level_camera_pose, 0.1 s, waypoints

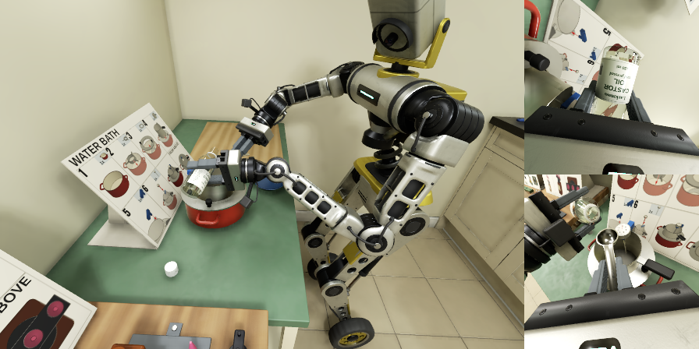R -70 351 641, -59 57 -58, -70 0 71, 16. L -158 336 513, -99 10 3, -11 -94 -33, 49. Base. Camera 530, 2 55 84, 100 -3 0
R483588410441557442430500571016 L461584378401510503489406467049 B500500500

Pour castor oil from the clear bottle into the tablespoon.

R483588410441557442430500571009 L461584380400508503491404473041
